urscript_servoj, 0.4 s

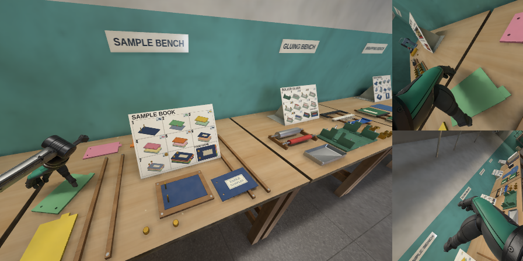R joints 45 78 66 144 81 -104 123, 202 -319 1459, 90 44 8, 41 -89 20, 96, tips 15 -12 123, 21 106 124, 4 106 125, -13 107 122, -28 104 102. L joints 54 55 -48 78 29 -98 88, 529 501 870, -10 4 -99, -19 -98 -2, 96, tips 15 19 119, 21 -113 120, 4 -113 121, -12 -114 117, -28 -111 98. Torso joints 262. Base. Camera 139 -9 1337, 85 -9 -53, -10 -100 1
servoj([0.7868, 1.3574, 1.1476, 2.5087, 1.4187, -1.8139, 2.1436]) # right
rq_move(0) # right
set_thumb([0.015, -0.012, 0.123]) # right
set_index([0.021, 0.106, 0.124]) # right
set_middle([0.004, 0.106, 0.125]) # right
set_ring([-0.013, 0.107, 0.122]) # right
set_little([-0.028, 0.104, 0.102]) # right
servoj([0.9438, 0.9660, -0.8368, 1.3684, 0.5089, -1.7028, 1.5443]) # left
rq_move(0) # left
set_thumb([0.015, 0.019, 0.119]) # left
set_index([0.021, -0.113, 0.120]) # left
set_middle([0.004, -0.113, 0.121]) # left
set_ring([-0.012, -0.114, 0.117]) # left
set_little([-0.028, -0.111, 0.098]) # left
set_torso([0.262])
set_base([0.000, 0.000, 0.0000])

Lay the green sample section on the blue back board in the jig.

servoj([0.9292, 0.9554, -0.8410, 1.3602, 0.5009, -1.6887, 1.5576]) # left
set_index([0.021, -0.112, 0.120]) # left
set_middle([0.004, -0.113, 0.122]) # left
set_ring([-0.013, -0.114, 0.117]) # left
